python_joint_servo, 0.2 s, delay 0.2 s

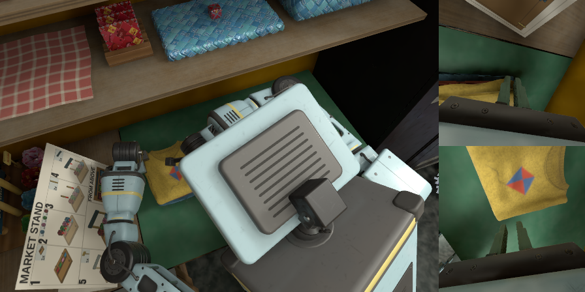R joints 130 11 -92 97 89 -93 19, 488 3 148, 18 -8 -98, 90 -39 20, 20. L joints 108 19 -72 63 -113 79 108, 702 126 75, 31 -13 -94, 87 -37 33, 8. Torso joints 367. Base. Camera 127 216 980, 40 -33 -86, -70 -72 -4
right.servo_j([2.268, 0.186, -1.608, 1.690, 1.555, -1.618, 0.336])
right.gripper.move(0.020)
left.servo_j([1.886, 0.335, -1.254, 1.108, -1.964, 1.376, 1.892])
left.gripper.move(0.008)
torso.move(0.367)
base.move(0.000, 0.000, 0.000)

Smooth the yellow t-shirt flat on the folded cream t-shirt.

left.servo_j([1.885, 0.327, -1.257, 1.123, -1.970, 1.380, 1.914])
left.gripper.move(0.009)
